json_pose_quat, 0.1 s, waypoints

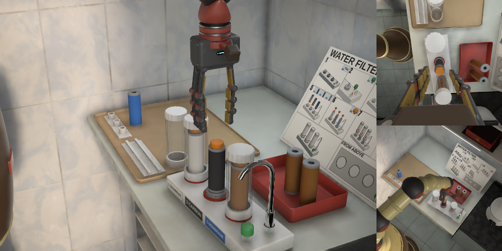R 628 -10 1027, 1 0 -100, 99 16 1, 56. Base. Camera 329 -956 1471, 22 88 -42, 97 -25 -1
{"arm": {"position": [0.628, -0.010, 1.027], "rotation": [0.002, 0.649, 0.761, 0.002], "gripper": 0.056}, "base": [0.000, 0.000, 0.000]}

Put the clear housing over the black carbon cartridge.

{"arm": {"position": [0.624, 0.023, 1.037], "rotation": [0.003, 0.646, 0.763, 0.002]}}
